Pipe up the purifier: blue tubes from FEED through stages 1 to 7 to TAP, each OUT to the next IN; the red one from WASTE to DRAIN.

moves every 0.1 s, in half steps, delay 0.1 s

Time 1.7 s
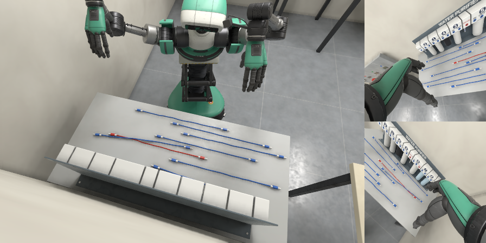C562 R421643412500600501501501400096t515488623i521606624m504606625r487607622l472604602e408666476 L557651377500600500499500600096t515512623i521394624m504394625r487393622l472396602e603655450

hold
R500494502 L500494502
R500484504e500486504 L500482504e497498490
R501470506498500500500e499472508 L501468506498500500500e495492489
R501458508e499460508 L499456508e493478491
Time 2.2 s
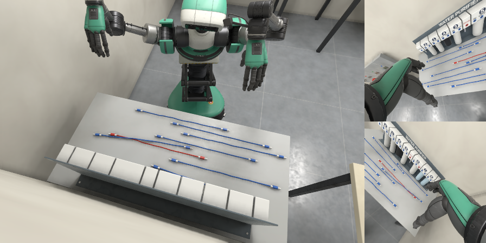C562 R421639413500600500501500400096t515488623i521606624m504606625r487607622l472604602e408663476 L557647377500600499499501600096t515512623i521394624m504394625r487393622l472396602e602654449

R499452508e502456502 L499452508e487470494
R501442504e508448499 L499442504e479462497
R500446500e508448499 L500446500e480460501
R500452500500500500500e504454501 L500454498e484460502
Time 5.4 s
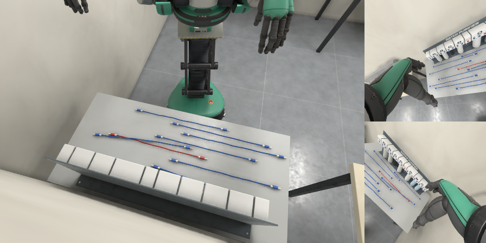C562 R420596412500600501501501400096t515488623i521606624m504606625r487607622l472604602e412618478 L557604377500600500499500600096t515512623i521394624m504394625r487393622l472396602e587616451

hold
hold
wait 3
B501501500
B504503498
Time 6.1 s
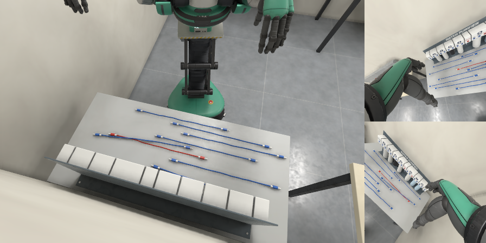C562 R420595412500600501501501400096t515488623i521606624m504606625r487607622l472604602e412618478 L557604377500600500499500600096t515512623i521394624m504394625r487393622l472396602e587616451

B509507495
B514511492
B519516490
B524519488
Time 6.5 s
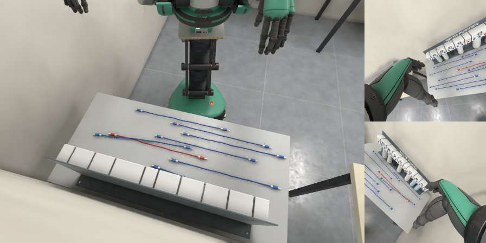C562 R421595411501600500499500400096t515488623i521606624m504606625r487607622l472604602e416618475 L558603373500600499500501600096t515512623i521394624m504394625r487393622l472396602e590616445

B528522485
B532525483
B535528481
B538530480
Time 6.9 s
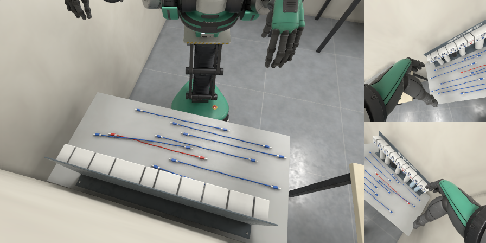C562 R426595403501600500495501400096t515488623i521606624m504606625r487607622l472604602e424618467 L561604359500600500505500600096t515512623i521394624m504394625r487393622l472396602e596616429

B541531479
B543533478
B544534477
B543534477
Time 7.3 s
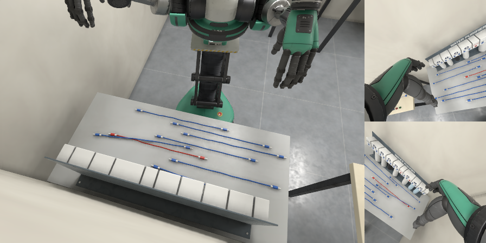C562 R432595392501600500489501401096t515488623i521606624m504606625r487607622l472604602e434618456 L564604340500600500511500599096t515512623i521394624m504394625r487393622l472396602e604616408

B543534477
B542533478
B541532478
B539530480
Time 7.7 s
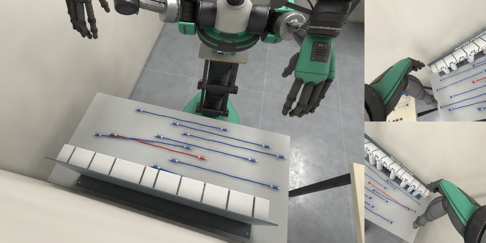C562 R439595379500600501482501402096t515488623i521606624m504606625r487607622l472604602e443618445 L566604318500600500518500598096t515512623i521394624m504394625r487393622l472396602e610616385

B536528481
B533526483
R499500504 B529523485
B524519487
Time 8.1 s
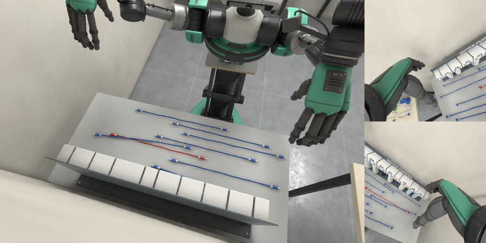C562 R442596370501600501477501403096t515488623i521606624m504606625r487607622l472604602e450618435 L567604303500600500522500597096t515512623i521394624m504394625r487393622l472396602e613616367

B519515489
B515512492
B510508495
B505504498
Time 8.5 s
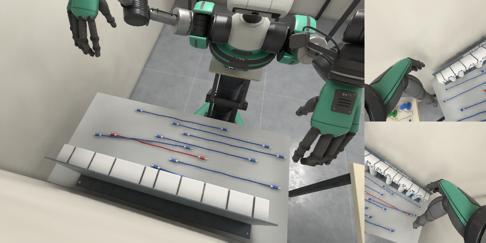C562 R444596365501600501475501403096t515488623i521606624m504606625r487607622l472604602e453618430 L567604295500600500525500597096t515512623i521394624m504394625r487393622l472396602e615616359

hold
hold
hold
hold
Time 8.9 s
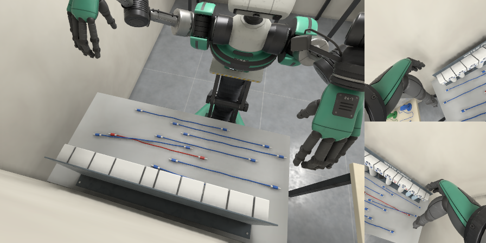C562 R444596365501600500474501403096t515488623i521606624m504606625r487607622l472604602e453618430 L566604294500600500525500597096t515512623i521394624m504394625r487393622l472396602e615616358

hold
hold
Li499500500m500504500
Li498500500m500524497r500516501l500505502
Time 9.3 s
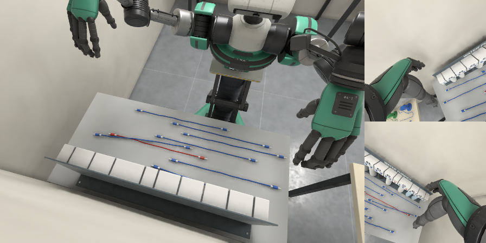C562 R444596364501600501474501403096t515488623i521606624m504606625r487607622l472604602e453618430 L567604294500600500525500597096t515512623i521394624m504394625r487393622l472396602e615616358

Li496500500m501550480r500543492l502529507
Li495500500m502554456r502562465l506558491
Lm502534457r503547448l507558463
Lm501512474l505532455
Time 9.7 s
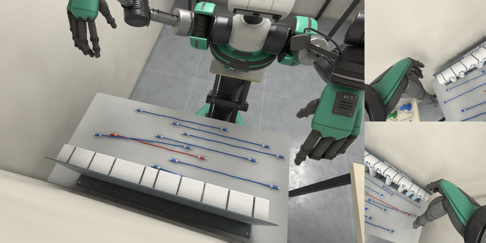C562 R444596365501600500474501403096t515488623i521606624m504606625r487607622l472604602e453618430 L567604294500600500525500597074t515512623i516395624m505451593r488451600l476443603e615616358

Ll501507470
Lm500501495l500499487
Lr500500496
Ri499500500m500496500
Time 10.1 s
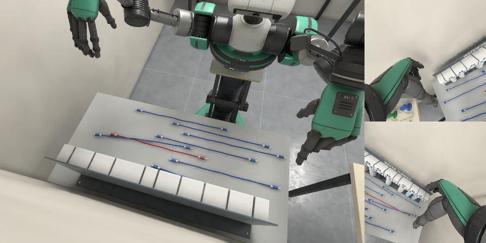C562 R444596365501600501474501403096t515488623i521606624m504606625r487607622l472604602e453618430 L567604294500600500525500597071t515512623i515396624m506456576r490460570l479461562e615616358

Ri497500500m500476497r500484501l500495502
Ri496500500m501450480r500456492l502471507
Ri495500500m502446456r502438465l506442491
Rm502466457r503453448l507442463
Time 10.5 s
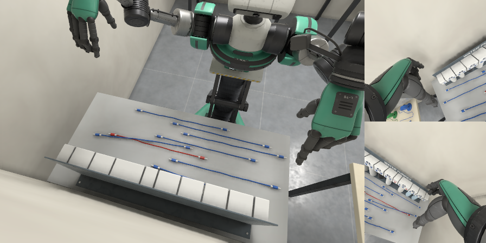C562 R444596364501600501474501403083t515488623i518605624m505566614r487574619l473585608e453618430 L567604294500600500525500597071t515512623i515396624m506456574r490460567l479461560e615616358

Rm501488474r502479458l505468455
Rl501493467
Rm500499495l500500490
Rr500500498l501500498
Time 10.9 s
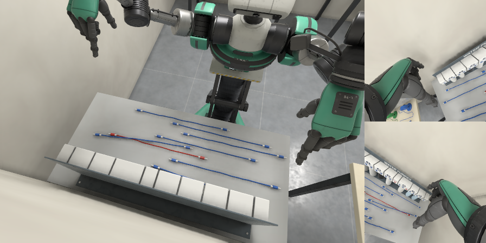C562 R444596365501600500474501403072t515488623i515605624m506544578r490539570l478538562e453618430 L567604294500600500525500597071t515512623i515396624m506457574r490460567l479461560e615616358

Rr500500498l501500498
Rl501500498 L500502500
Rr500500498 L502510493498502499500
Rr500501499l500501499 L504524484497506495500
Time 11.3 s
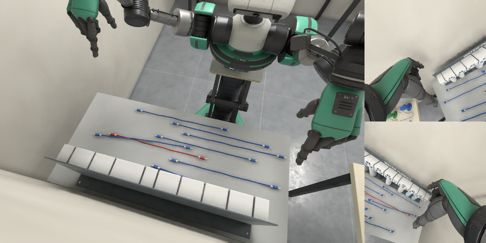C562 R444596365501600500474501403072t515488623i515605624m506544575r490539567l479538561e453618430 L567605294500600499526501597071t515512623i515396624m506457574r490460567l479461560e615617358

L508542477494508491500
Rr500501499 L509558471491512488500
L514574465488514485500e525566471
L516586465487518481500e530582473
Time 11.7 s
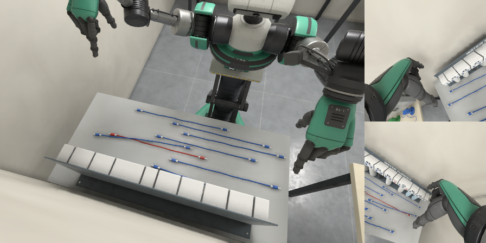C562 R444596365501600500474501403072t515488623i515605624m506544574r490540566l479539560e453618430 L569616288508599493533504594071t515512623i515396624m506457574r490460567l479461560e620626353

L519600468484520479500e537588476
L522606475484522477500e547592481
L525614485483524475500e553600490
L526616495481526474500e553604498
